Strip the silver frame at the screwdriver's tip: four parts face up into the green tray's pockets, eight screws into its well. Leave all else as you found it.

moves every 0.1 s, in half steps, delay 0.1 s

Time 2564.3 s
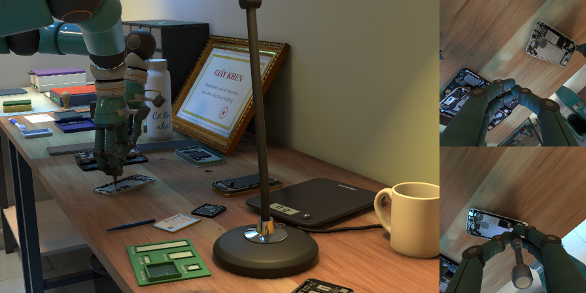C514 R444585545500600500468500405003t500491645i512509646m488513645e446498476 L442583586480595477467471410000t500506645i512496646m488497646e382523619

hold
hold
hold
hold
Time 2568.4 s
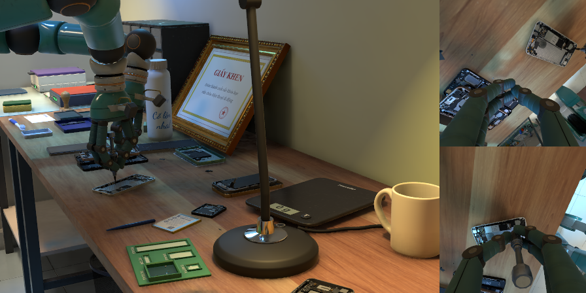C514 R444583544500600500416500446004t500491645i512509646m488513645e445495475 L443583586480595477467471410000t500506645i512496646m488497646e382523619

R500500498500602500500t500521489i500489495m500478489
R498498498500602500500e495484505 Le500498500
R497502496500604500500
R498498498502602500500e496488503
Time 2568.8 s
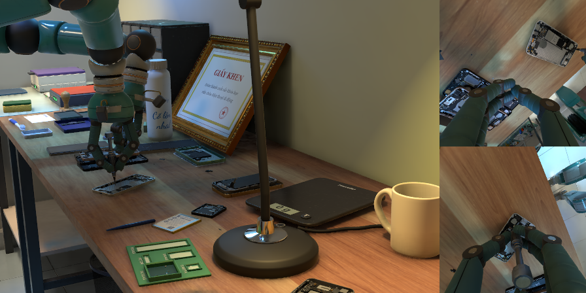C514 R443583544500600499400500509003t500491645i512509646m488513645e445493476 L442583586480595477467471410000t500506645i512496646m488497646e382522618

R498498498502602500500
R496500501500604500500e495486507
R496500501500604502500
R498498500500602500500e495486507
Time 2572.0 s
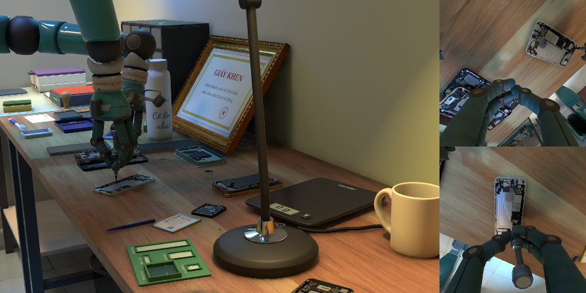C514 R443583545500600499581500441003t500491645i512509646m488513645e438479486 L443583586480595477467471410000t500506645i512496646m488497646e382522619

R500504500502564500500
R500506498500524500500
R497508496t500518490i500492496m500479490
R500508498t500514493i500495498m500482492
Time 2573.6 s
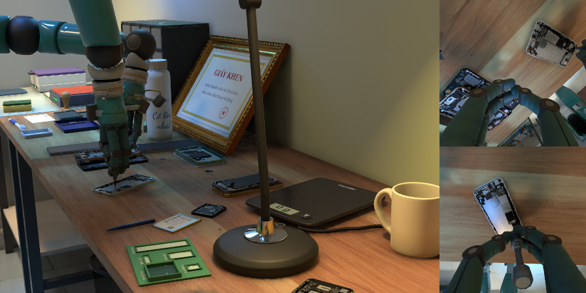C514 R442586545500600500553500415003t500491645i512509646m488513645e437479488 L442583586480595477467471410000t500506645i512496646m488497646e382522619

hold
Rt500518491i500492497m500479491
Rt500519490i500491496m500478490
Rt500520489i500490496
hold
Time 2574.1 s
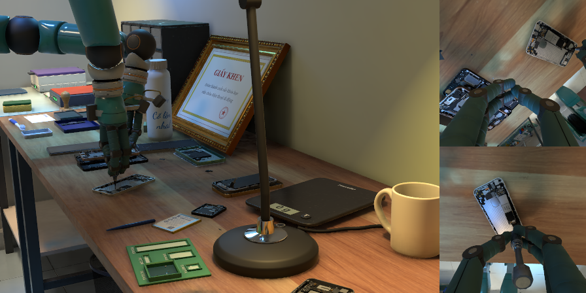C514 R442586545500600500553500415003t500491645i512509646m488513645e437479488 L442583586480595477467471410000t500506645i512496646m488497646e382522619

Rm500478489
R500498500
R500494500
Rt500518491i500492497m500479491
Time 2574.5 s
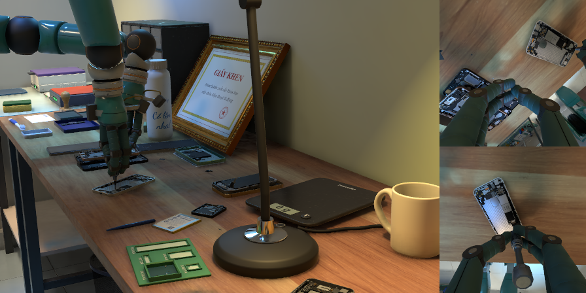C514 R442585545500600500553500415003t500491645i512509646m488513645e437479487 L443583586480595477467471410000t500506645i512496646m488497646e382522619

R500496502t500514493i500495498m500482492
hold
R500500500
R500504500
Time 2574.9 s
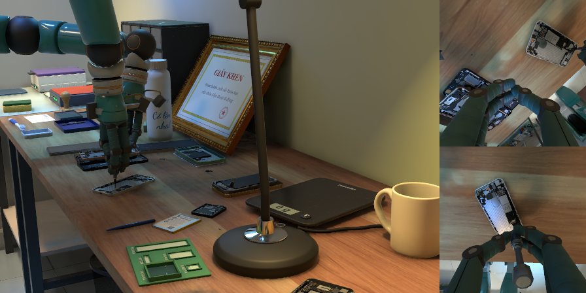C514 R442585545500600500553500415004t500490645i512509646m488513646e437478487 L443583586480595477467471410000t500506645i512496646m488497646e382522619

hold
R500504500
R500504500
hold
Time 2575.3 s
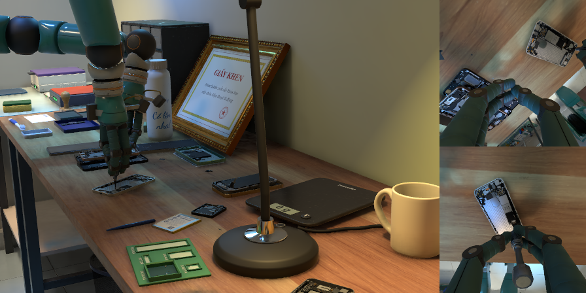C514 R442586545500600500553500415004t500490645i512509646m488513646e437479488 L443583586480595477467471410000t500506645i512496646m488497646e382522619

hold
hold
Rt500515493
Rt500517492i500492497m500480491
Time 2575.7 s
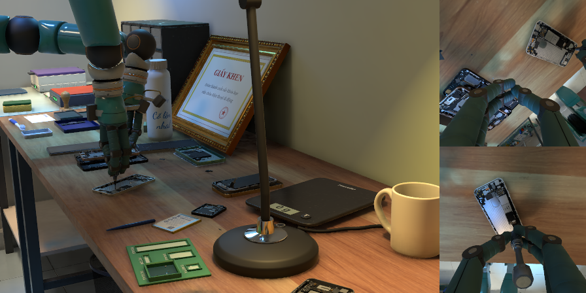C514 R442586545500600500553500415004t500490645i512509646m488513646e437479488 L443583586480595477467471410000t500506645i512496646m488497646e382522619

Rt500519490i500490496m500479490
Rt500521489i500489495m500477489
hold
hold
Ri500490496
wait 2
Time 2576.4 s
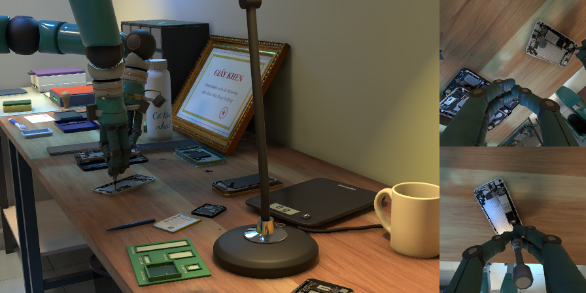C514 R442586545500600500553500415003t500491645i512509646m488513645e437479488 L442583586480595477467471410000t500506645i512496646m488497646e382522619

R502498500
R502494500e495492505
Rt500517491i500493497m500480491e495492505
Rt500514493i500495498m500482492
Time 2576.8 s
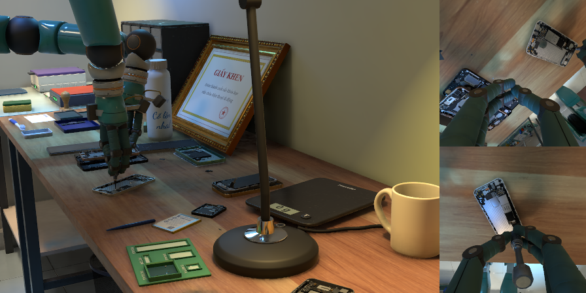C514 R443585545500600500553500415003t500491645i512509646m488513646e437478488 L443583586480595477467471410000t500506645i512496646m488497646e382522619

R500502500
R500504500
R500504500
R500504500
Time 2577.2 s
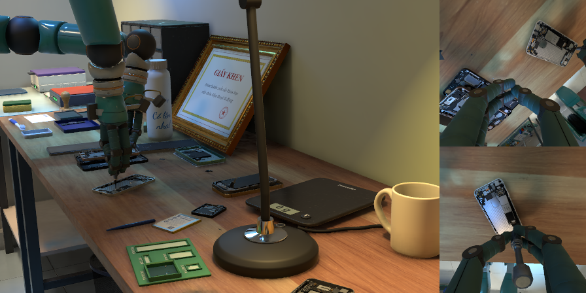C514 R443585545500600500553500415004t500490645i512509646m488513646e437478488 L443583586480595477467471410000t500506645i512496646m488497646e382522619

R500504500
hold
Rt500516492i500494497m500481491
Rt500518491i500492497m500479491
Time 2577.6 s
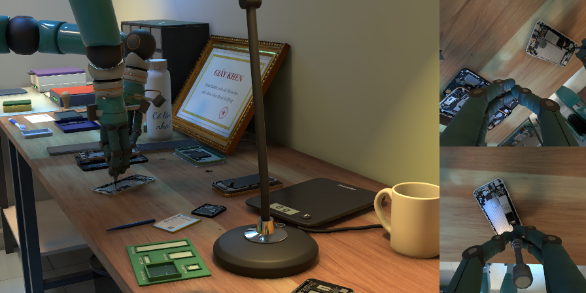C514 R443586545500600500553500415004t500490645i512509646m488513646e437478488 L442583586480595477467471410000t500506645i512496646m488497646e382522619

Rt500520489i500490495m500478489
Rt500521489
Ri500490496
hold
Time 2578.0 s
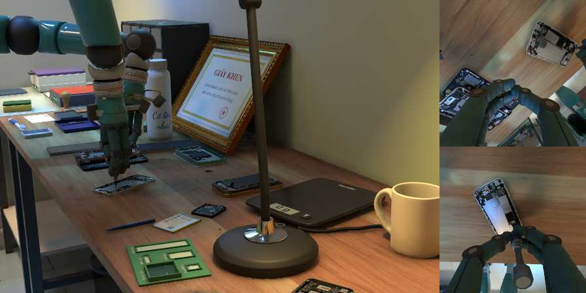C514 R443586545500600500553500415003t500491645i512509646m488513645e437478488 L442583586480595477467471410000t500506645i512496646m488497646e382522619

hold
hold
hold
hold
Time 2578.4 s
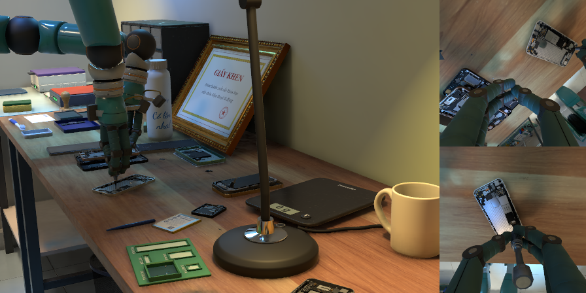C514 R443586545500600500553500415003t500491645i512509646m488513645e437478488 L442583586480595477467471410000t500506645i512496646m488497646e382522619

hold
hold
hold
hold
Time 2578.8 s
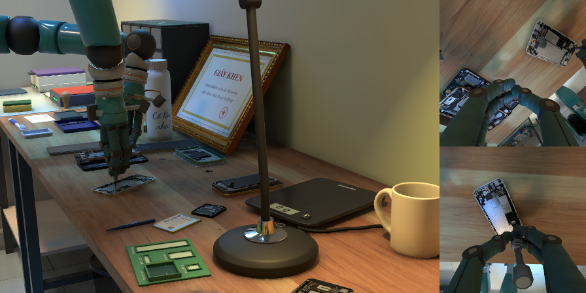C514 R443586545500600500553500415003t500491645i512509646m488513645e437478488 L442583586480595477467471410000t500506645i512496646m488497646e382522619

R500498500
R500494500
Rt500518491i500492497m500479491
R498498500t500514493i500495498m500482492
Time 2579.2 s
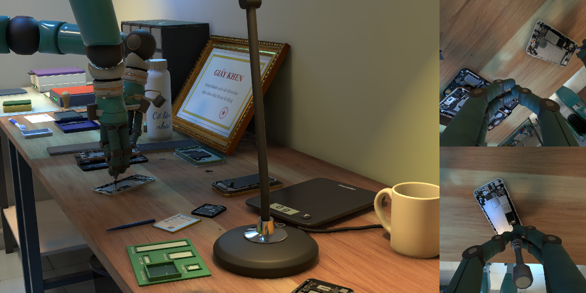C514 R443585545500600500553500415003t500491645i512509646m488513645e437478488 L443583586480595477467471410000t500506645i512496646m488497646e382522619

hold
R500502500
R500504500
R500506500
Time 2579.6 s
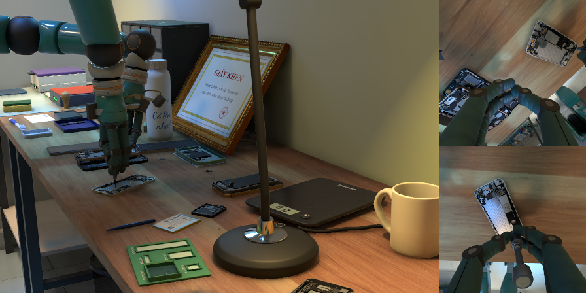C514 R443585545500600500553500415004t500490645i512509646m488513646e437478488 L443583586480595477467471410000t500506645i512496646m488497646e382522619

R500504500
R500504500
Rt500516492i500493497m500481491
Rt500519490i500491496m500479490
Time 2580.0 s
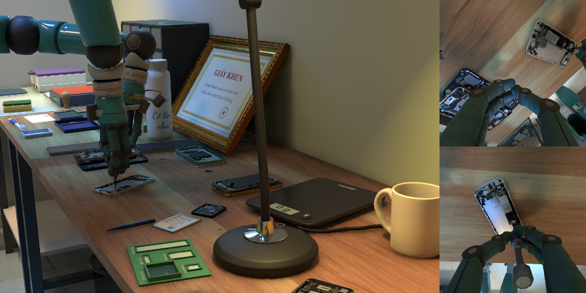C514 R443586545500600500553500415004t500490645i512509646m488513645e437478488 L442583586480595477467471410000t500506645i512496646m488497646e382522619

Rt500521489i500490495m500478489
Ri500490496
hold
hold
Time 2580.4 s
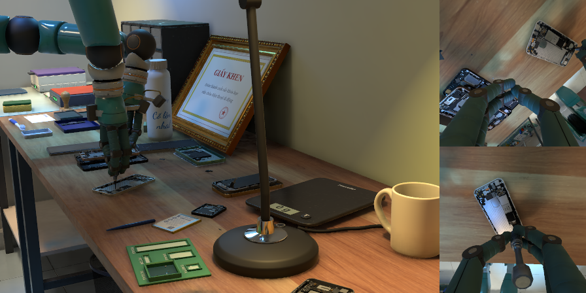C514 R443586545500600500553500415003t500491645i512509646m488513645e437478488 L442583586480595477467471410000t500506645i512496646m488497646e382522619

hold
hold
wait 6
R500498498
R500494498
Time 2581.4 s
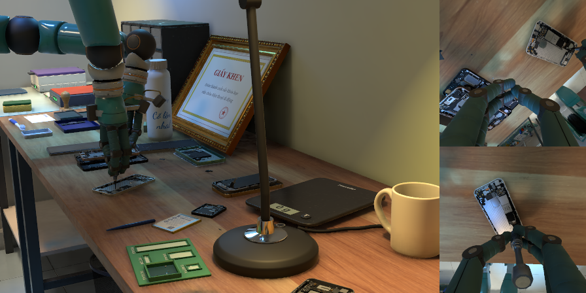C514 R443586545500600500553500415003t500491645i512509646m488513645e437478488 L442583586480595477467471410000t500506645i512496646m488497646e382522619

Rt500518491i500492497m500480491
Rt500514493i500496498m500483492
hold
R502502500i500495498
R502504500
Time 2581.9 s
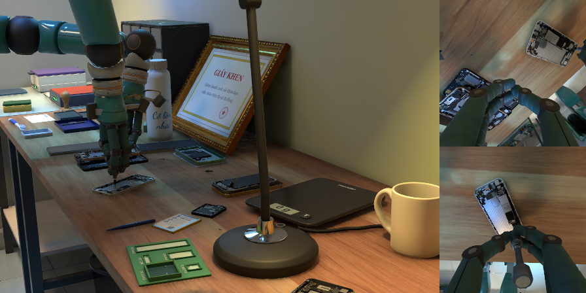C514 R443585545500600500553500415004t500490645i512509646m488513645e437478488 L443583586480595477467471410000t500506645i512496646m488497646e382522619

R500504500
R500504500
R500504500
hold
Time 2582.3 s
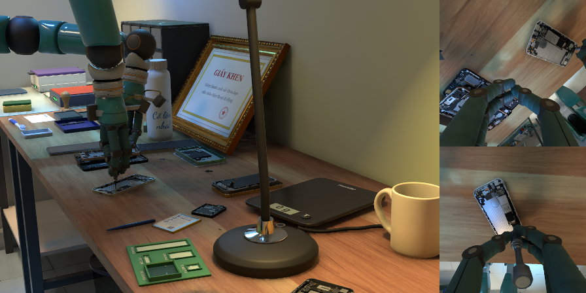C514 R443586545500600500553500415004t500490645i512509646m488513645e437478488 L443583586480595477467471410000t500506645i512496646m488497646e382522619

Rt500516492i500493497m500481491
Rt500519490i500491496m500479490
Rt500521489i500490496m500478490
hold
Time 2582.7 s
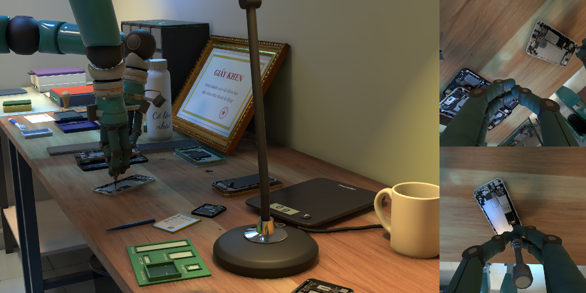C514 R443586545500600500553500415003t500491645i512509646m488513645e437478488 L442583586480595477467471410000t500506645i512496646m488497646e382522619

hold
hold
hold
hold
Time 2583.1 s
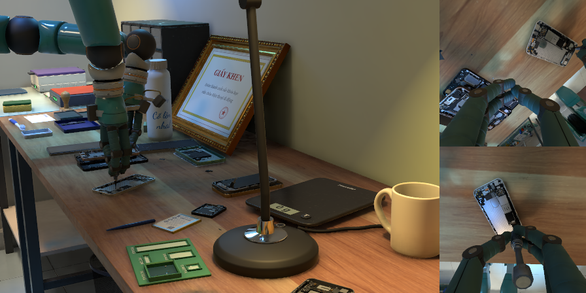C514 R443586545500600500553500415003t500491645i512509646m488513645e437478488 L442583586480595477467471410000t500506645i512496646m488497646e382522619

hold
hold
hold
hold
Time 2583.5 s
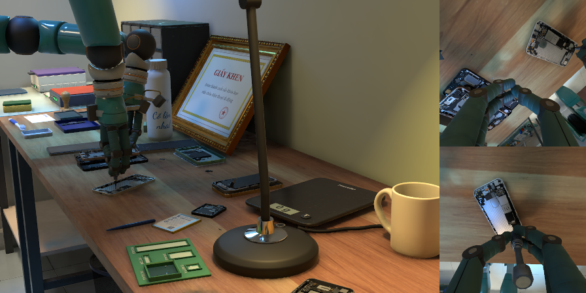C514 R443586545500600500553500415003t500491645i512509646m488513645e437478488 L442583586480595477467471410000t500506645i512496646m488497646e382522619

R500498500
R500494500
Rt500518491i500492497m500479491
R498498500t500514493i500495498m500482492
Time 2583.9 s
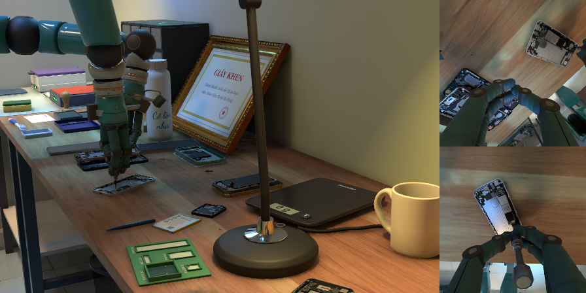C514 R443585545500600500553500415003t500491645i512509646m488513645e437478488 L443583586480595477467471410000t500506645i512496646m488497646e382522619

hold
R500502500
R500504500
R500506500
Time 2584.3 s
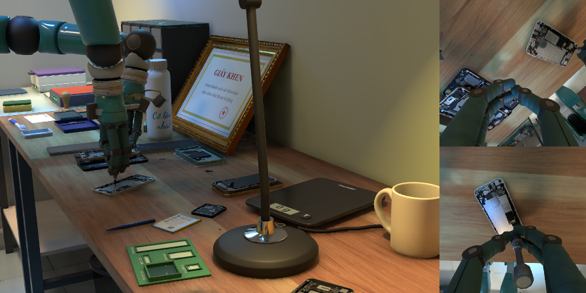C514 R443585545500600500553500415004t500491645i512509646m488513646e437478488 L443583586480595477467471410000t500506645i512496646m488497646e382522619

hold
R500504500
Rt500516492i500493497m500481491
Rt500515493i500494498m500481492
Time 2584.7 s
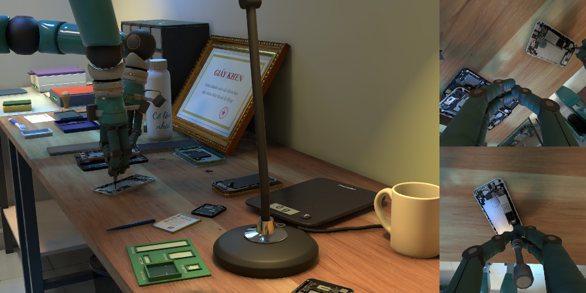C514 R443586545500600500553500415004t500491645i512509646m488513645e437478488 L442583586480595477467471410000t500506645i512496646m488497646e382522619

Rt500517491i500492497m500480491
Rt500519490i500490496m500478490
Rt500520489m500478489
hold
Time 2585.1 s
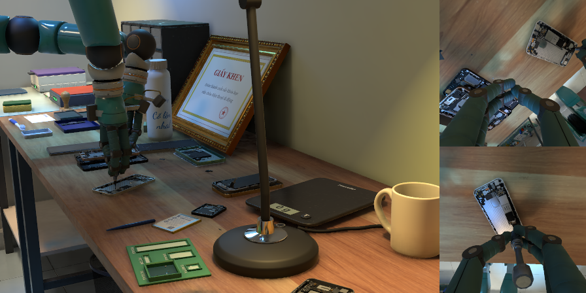C514 R443586545500600500553500415003t500491645i512509646m488513645e437478488 L442583586480595477467471410000t500506645i512496646m488497646e382522619

hold
hold
hold
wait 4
R500502500
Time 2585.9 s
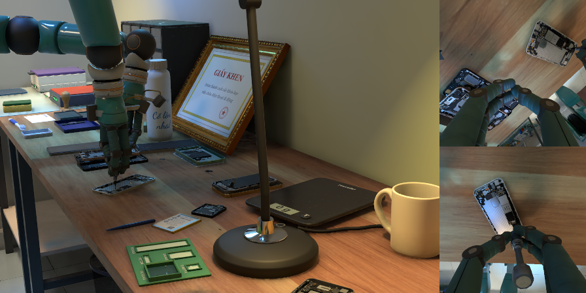C514 R443586545500600500553500415003t500491645i512509646m488513645e437478488 L442583586480595477467471410000t500506645i512496646m488497646e382522619

R500498500
R500494500
R500494500t500518491i500492497m500479491
Rt500514493i500495498m500482492
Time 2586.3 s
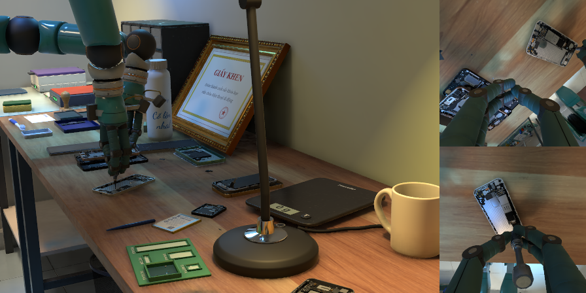C514 R443585545500600500553500415003t500491645i512509646m488513645e437478488 L443583586480595477467471410000t500506645i512496646m488497646e382522619

R500500500
R502502500
R502504500
R500506500
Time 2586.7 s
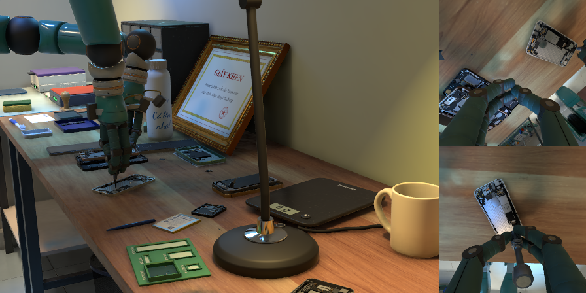C514 R443585545500600500553500415004t500490645i512509646m488513645e437478488 L443583586480595477467471410000t500506645i512496646m488497646e382522619

hold
R500504500
hold
Rt500515493i500494498
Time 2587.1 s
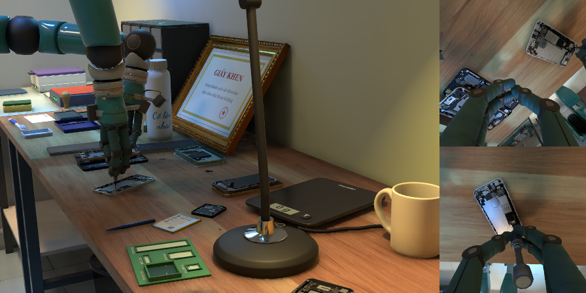C514 R443586545500600500553500415004t500490645i512509646m488513645e437479488 L442583586480595477467471410000t500506645i512496646m488497646e382522619

Rt500517491i500492497m500480491
Rt500520490i500490496m500478490
Rt500521489m500478489
hold
Rt500520489
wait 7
R498504500500472500500
R496504501500440500500
